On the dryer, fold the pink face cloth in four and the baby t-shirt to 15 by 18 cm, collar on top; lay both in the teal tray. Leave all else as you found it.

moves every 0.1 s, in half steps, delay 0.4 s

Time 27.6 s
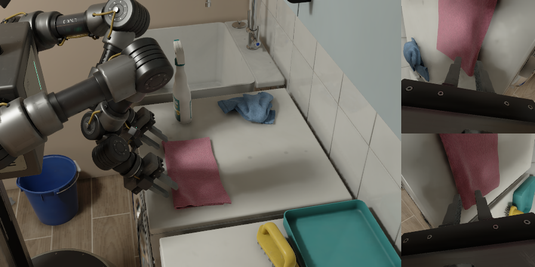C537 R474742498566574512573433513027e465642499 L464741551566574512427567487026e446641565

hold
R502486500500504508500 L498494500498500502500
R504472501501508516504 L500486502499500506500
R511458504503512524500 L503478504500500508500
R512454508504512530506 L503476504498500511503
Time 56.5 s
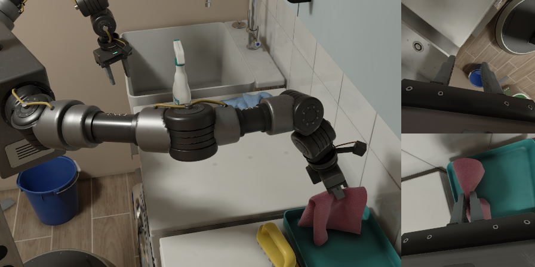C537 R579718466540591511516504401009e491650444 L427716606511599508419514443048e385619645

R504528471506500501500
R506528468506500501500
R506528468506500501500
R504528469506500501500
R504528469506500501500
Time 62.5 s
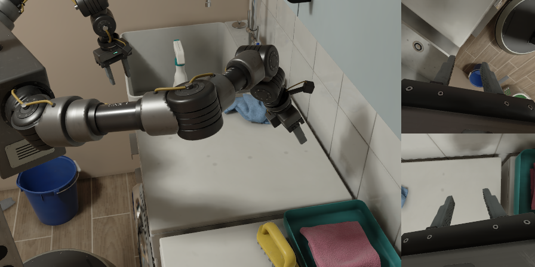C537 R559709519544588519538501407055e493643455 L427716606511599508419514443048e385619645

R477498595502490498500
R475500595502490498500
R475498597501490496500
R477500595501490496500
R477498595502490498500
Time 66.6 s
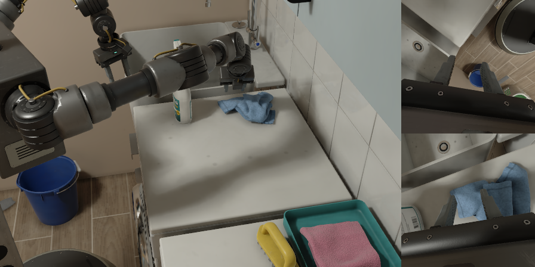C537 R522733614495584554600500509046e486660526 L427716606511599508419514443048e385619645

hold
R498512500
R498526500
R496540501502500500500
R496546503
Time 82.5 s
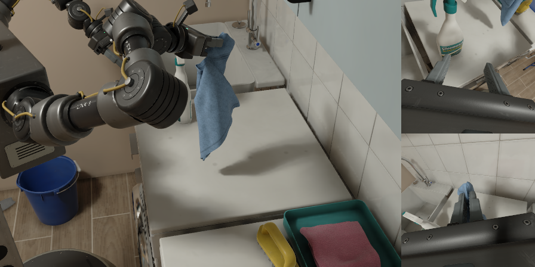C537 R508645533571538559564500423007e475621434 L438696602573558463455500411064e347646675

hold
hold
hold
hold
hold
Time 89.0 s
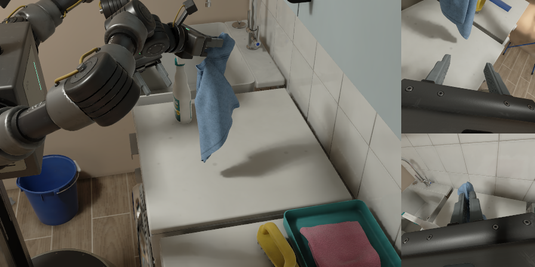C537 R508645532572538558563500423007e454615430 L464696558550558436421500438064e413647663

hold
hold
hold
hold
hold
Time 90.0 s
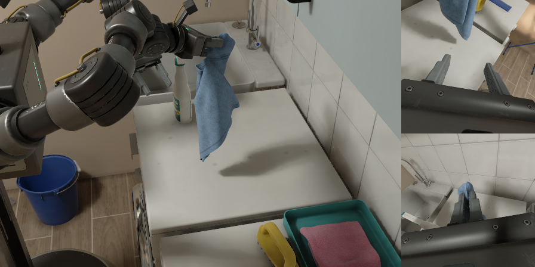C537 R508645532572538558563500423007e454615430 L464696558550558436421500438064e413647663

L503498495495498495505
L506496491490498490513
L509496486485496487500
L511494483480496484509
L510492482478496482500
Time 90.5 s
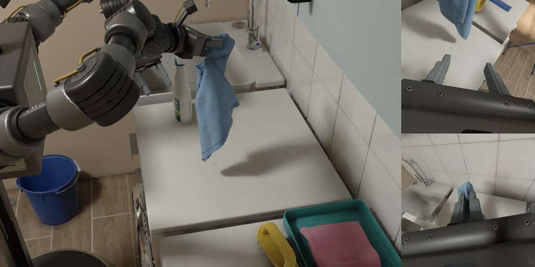C537 R508645532572538558563500423007e454615430 L464696558550558436421500438064e413647663

L510492482478496482508
L510492482478496482500
L511494483480496482504
L507494486483496485500
L506496491487496488500
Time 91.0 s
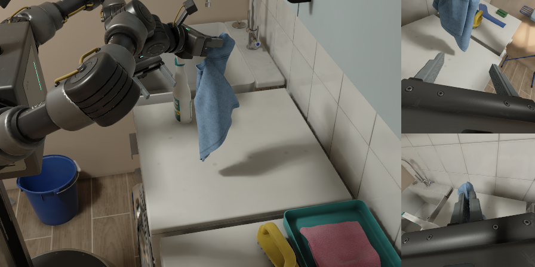C537 R508645532572538558563500423007e454615430 L466695555558542430423500436086e413658665

L503496493493498493500
hold
hold
hold
R502500498500506500500 L504500499500498500497
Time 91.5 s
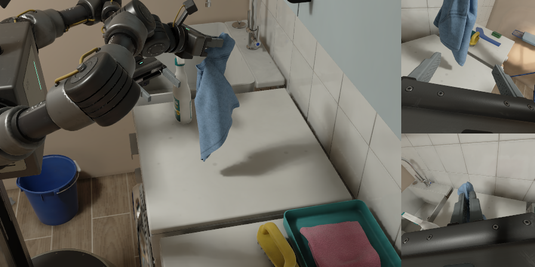C537 R508645532572538558563500423007e454615430 L469693551565523428426500433098e412675665

R507500494500514500500 L507498496500496500494
R511500492500522500500 L511496494500494500500
R512500489500526500500 L514496491500492500496
R512498487500528500500 L516496490500490500500
R511498485498528502500 L516496490500490500497
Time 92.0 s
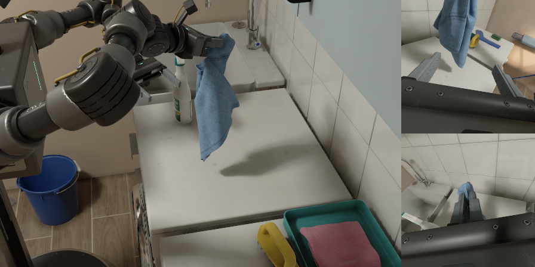C537 R508645532572538557562500422007e454614431 L469693550566521428426500433098e413677665

R511500485498528502500 L514496491500490500500
R512500487500530500500 L514496491500490500496
R512500487500530500500e476462562 L516496490500490500500
R512498487500528500500e466454562 L516498490500490500497
R509498484500528500500e462456565 L514498491500490500500
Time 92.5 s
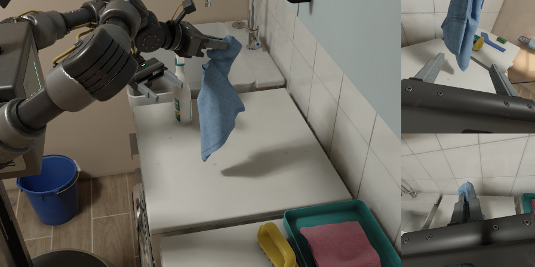C537 R511645529583539540544500410007e453607441 L473692548571521433431500428086e418676661

R509498484500528500500e465462567 L514496491500490500496
R509500486498530502500e463468569 L514496491500490500500
R511500485498530502500e464474571 L516496490500490500497
R509500486500528500500e465480568 L516498490500490500500
R509500486500528500500e467482566 L516496490500490500497
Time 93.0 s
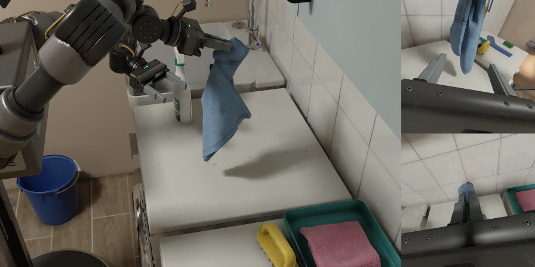C537 R514645526590539518520501402007e447598456 L477692546577521439438500422079e424676656

R507500484500528500500e469488568 L514496489500492500500
R507500484498528500500e473494565 L514496491500492500496e520482478
R507500486498528500500e480504561 L514498491500490500500e521478475
R507498486500528502500e483508559 L517496492500490500497
R507500486500528502500e491514555 L516498490500490500500
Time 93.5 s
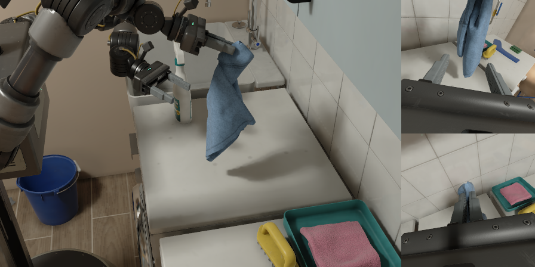C537 R517645522592540495494501400007e438591474 L481691543582521446445500416069e429674650

R507500486500528500500e496518552 L514496491500490500500
R506500489500524500500e499518545 L511498492500492500500
R504498491500516500500e495512534 L509496494500494500500
R501500496500508500500e494506520
L500498498502500500497
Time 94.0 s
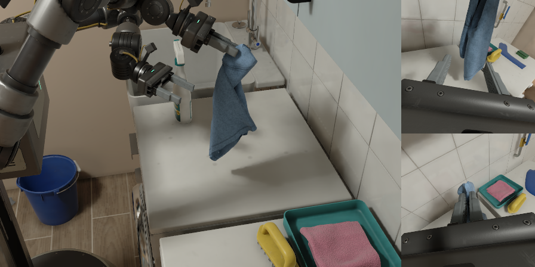C537 R519645518587541472470500405007e433592489 L485690541586521453452499412062e435669644

L498502500502500500497
L500502500500500500500
hold
hold
hold
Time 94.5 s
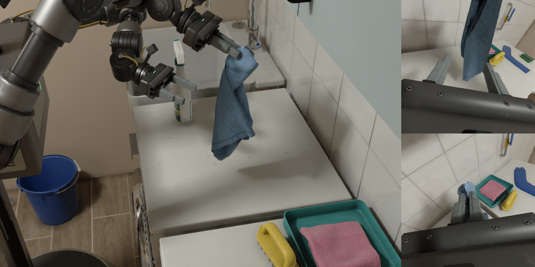C537 R520645516583541462458500409007e432595496 L487689540588521457456500410062e438664639

hold
hold
hold
R502500498
hold
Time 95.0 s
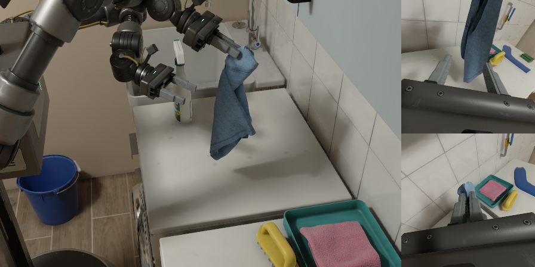C537 R520645516583541462458500409007e432595496 L487690540588521457456500410059e438664639

hold
hold
hold
hold
hold
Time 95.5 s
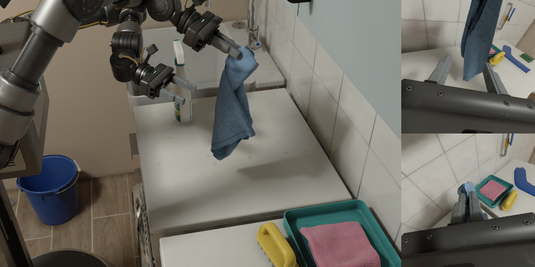C537 R520645516583541462458500409007e432595496 L487690540588521457456500410059e438665639

hold
hold
hold
hold
hold
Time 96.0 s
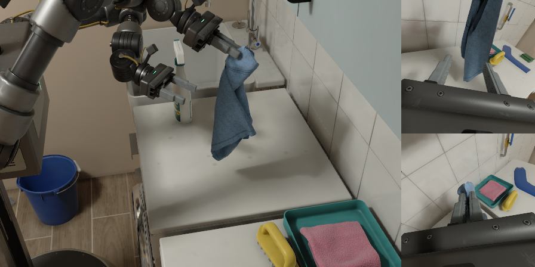C537 R520645516583541462458500409007e432595496 L487690540588521457456500410059e438665639

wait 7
L508498498500502500497
L518498496
L526496497500502498494
L532496495500504498490
L534496497500506498500
L534496497500506498495
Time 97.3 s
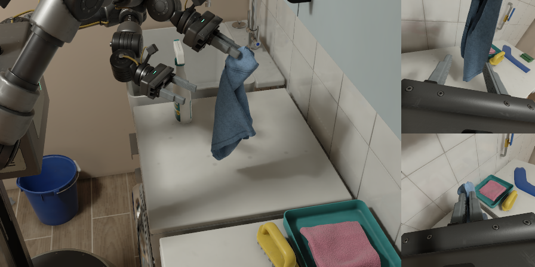C537 R520645516583541462458500409007e432595496 L488689540588521456455500410057e437665640

L534496495498504498500
L534496495498504498496
L534496495500504498500e504496497
L534496497500504498495
L534496495500504498500
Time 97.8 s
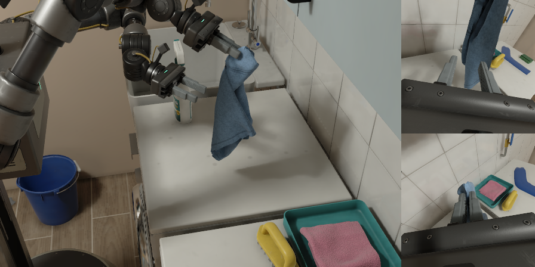C537 R520645516583541462458500409007e432595496 L496689539586519453452500412041e437669640

L532496495500506500497
L526496497
L520496498500502498500
hold
hold
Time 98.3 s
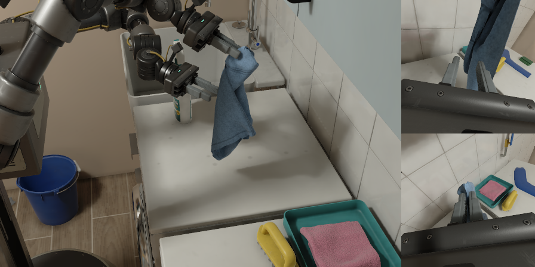C537 R520645516583541462458500409007e432595496 L505688537585518450449500414032e438670639

hold
L505502497
L511504494
L516506490
L518508488
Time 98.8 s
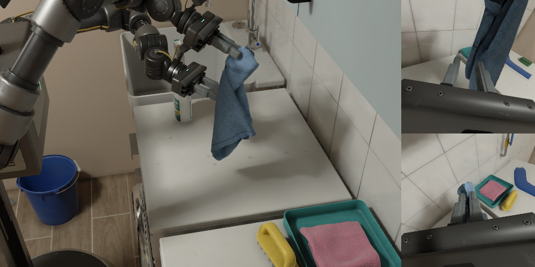C537 R520646516583541462458500409007e432595496 L509687537584517448447500415029e438670638

L520510488
L520508488498502502500
L520508488
L520508486500500500500e510498482
L520510486
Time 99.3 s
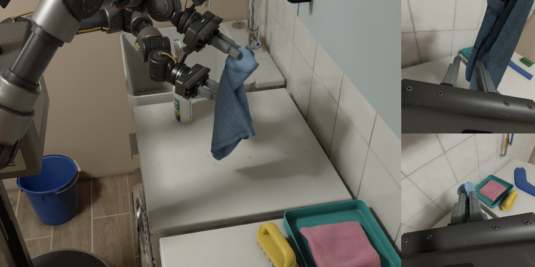C537 R520645516583541462458500409007e432595496 L512689535584517448447501415029e439671636

L520506488
L514508491
L511504494
L505502497
hold
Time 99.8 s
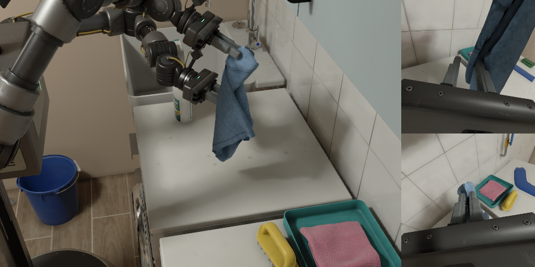C537 R520645516583541462458500409007e432595496 L518691532583517448447500415029e442672632

hold
hold
hold
hold
hold
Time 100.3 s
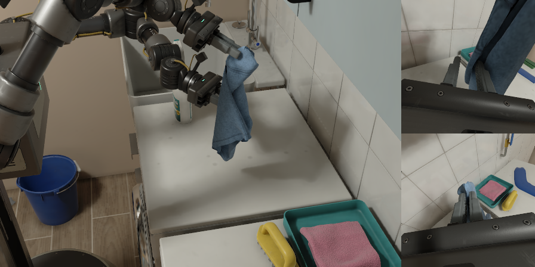C537 R520645516583541462458500409007e432595496 L520692530583518448447500415029e443673629

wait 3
L498500500
L491498506
L484496511
L477490517
R498498500 L473486520500500500503
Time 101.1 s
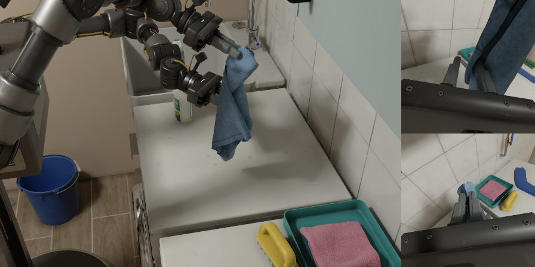C537 R520645516583541462458500409007e432595496 L520692530583518448447500415029e443673629

L473484518
L476484513500500500504
L481482508
L485482505e496478511
L488478502
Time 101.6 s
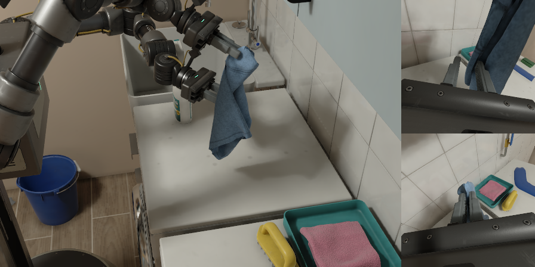C537 R520645516583541462458500409007e432595496 L515690534583518448447500415032e441672634

L490474500500500500503
L492472500
L491470498
L493466497
L495464497500500500503
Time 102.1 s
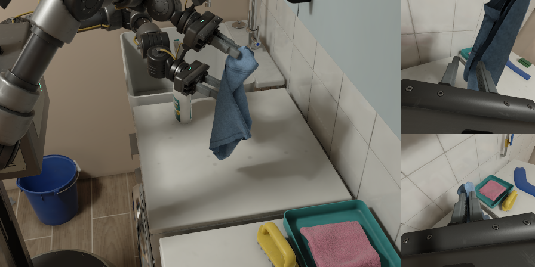C537 R520645516583541462458500409007e432595496 L511685535583517448447500415036e439668637

L497470496
L497478496
L500488498
hold
hold
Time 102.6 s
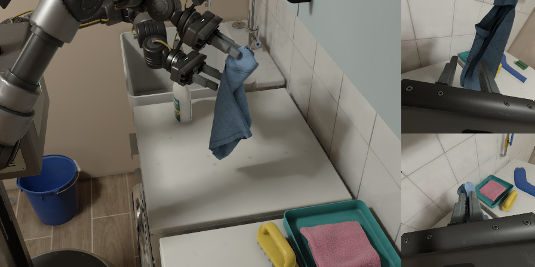C537 R520645516583541462458500409007e432595496 L509677535583517448447500415039e439662637

hold
hold
hold
hold
L504500499
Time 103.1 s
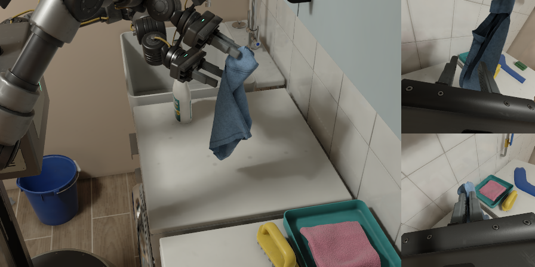C537 R520645516583541462458500409007e432595496 L509675535583517448447500415039e439659637

L510500500
L515500501e502498498
L516502501e503494495
L518502498e501500496
L518504496e503502493
L517502494e506506491
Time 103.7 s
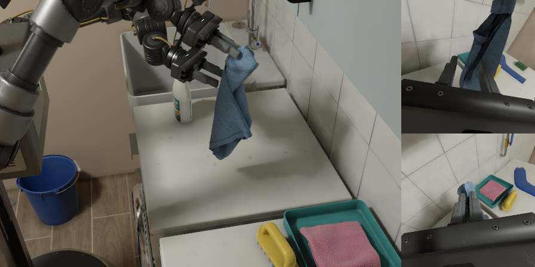C537 R520645516583541462458500409007e432595496 L510675535584517448447500415039e439660636

L517504492e508506488
L516502489
L516504489
L514502487
L513504485
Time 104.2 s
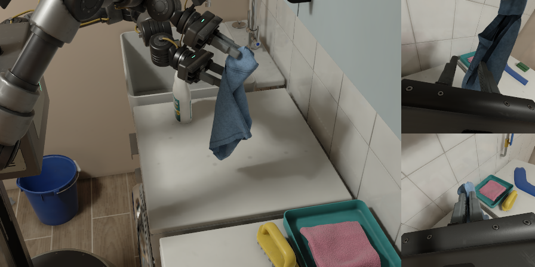C537 R520645516583541462458500409007e432595496 L515676534583517448447500415039e440660635

L511502485
L508502490
L503500495
hold
hold
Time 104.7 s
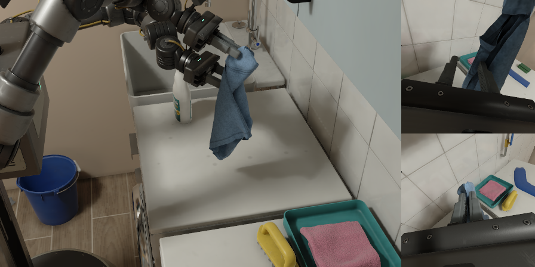C537 R520645516583541462458500409007e432595496 L519676531583518448447500415039e442661631

hold
hold
hold
hold
hold
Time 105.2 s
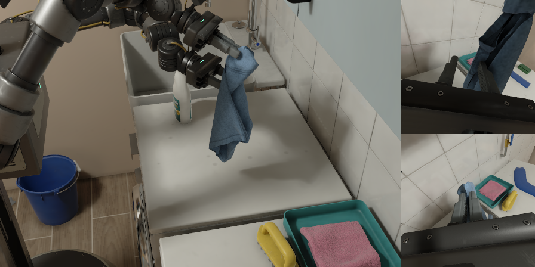C537 R520645516583541462458500409007e432595496 L520677530583517448447500415039e443661629

hold
hold
hold
hold
hold
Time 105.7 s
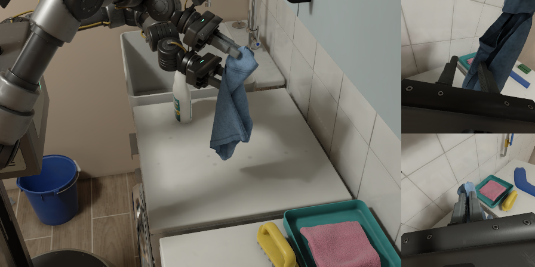C537 R520645516583541462458500409007e432595496 L520677530583517448447500415039e443661629

hold
hold
hold
hold
L502500498500504500500
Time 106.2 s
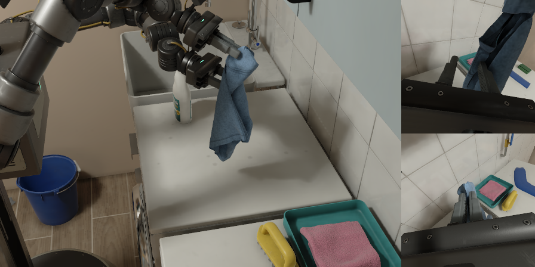C537 R520645516583541462458500409007e432595496 L520677530583517448447500415039e443661629

L505500495500508500500
L507502494500512500500
L509502492500516500500
L509502492500516500500
L509500492500516500500
L509502492500516500500e500500500
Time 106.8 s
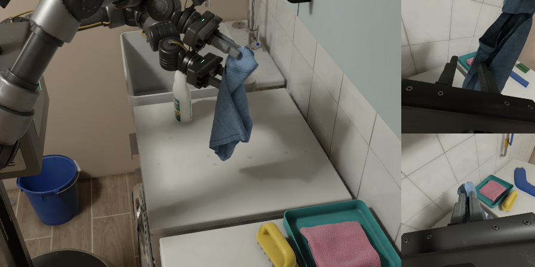C537 R520645516583541462458500409007e432595496 L520677529582517445445500417039e443662629

L507500493500516500500e500500500
L505500493500514500500e502498498
L503500495500510500500
L502500498500506500500
hold
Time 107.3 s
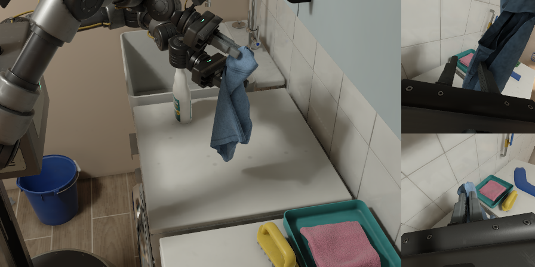C537 R520645516583541462458500409007e432595496 L523677527574518435434500425039e443663630

hold
hold
hold
hold
hold
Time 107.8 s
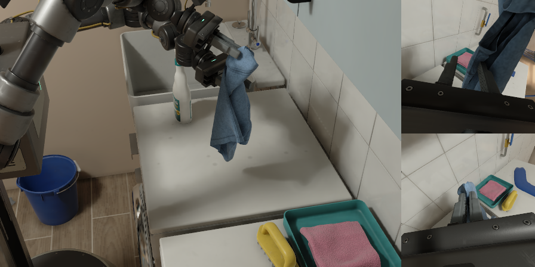C537 R520645516583541462458500409007e432595496 L523677526568518429428500431039e443663630

hold
R500500500500496500500
R500500500500490500500
R500498500500484500500 L500500498
R500498500500480500500
R500500500500478500500 L500500498
R500500502500478500500
R500500502500478500500
R500498502500478500500
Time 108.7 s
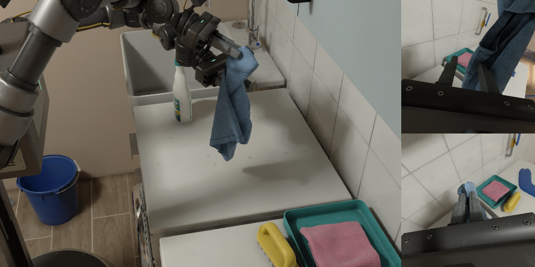C537 R520645516586541468465500406007e432593492 L523677526568518429428500431039e443663630

R500498500500478500500
R500500500500478500500e513496442
R498500502500478500500e522504436
R500500502500478502500
R500500502500478502500e524510436
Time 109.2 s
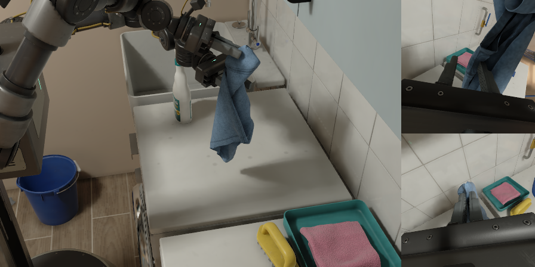C537 R520645517590540486484500401007e433589480 L524677526568518429428500431039e443663630

R498500502500478500500e527516435
R498500500500482500500
R500498500500488500500
R500498500500494500500
R498500502
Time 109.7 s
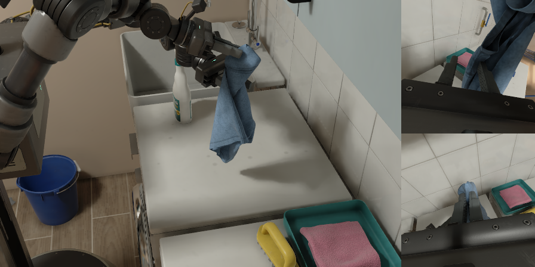C537 R520645517591541503504500400007e437590465 L524677526568518429428500431039e443663630

hold
hold
hold
hold
hold
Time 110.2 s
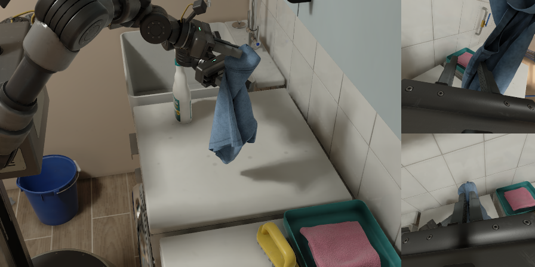C537 R520645517591541510512500401007e440592457 L523677526568518429428500431039e443663630

hold
hold
hold
hold
hold
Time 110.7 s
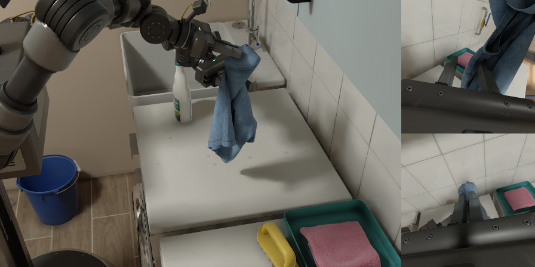C537 R520645517591541510511500401007e440592457 L524677526568518429428500431039e443663630

hold
hold
hold
hold
hold
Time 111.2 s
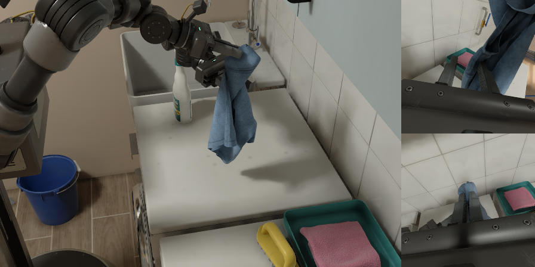C537 R520645517591541510511500401007e440592457 L524677526568518429428500431039e443663630

hold
hold
L503498495
L508496488500500500491
L509496484
L509498486500500500480
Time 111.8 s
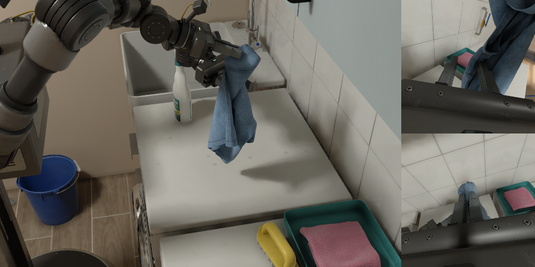C537 R520645517591541510511500401007e440592457 L524677526568518429428500431039e443663630

L510500490
L509500492500500500476
L507502493
L505502493
hold
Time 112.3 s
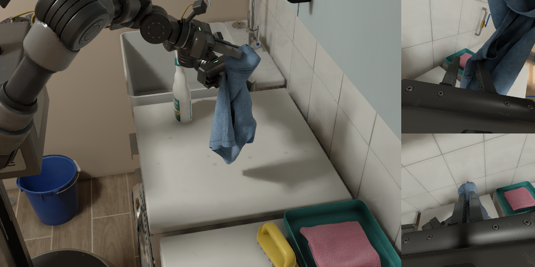C537 R520645517591541510511500401007e440592457 L525677523568518429428500431024e444662627

hold
hold
hold
hold
hold
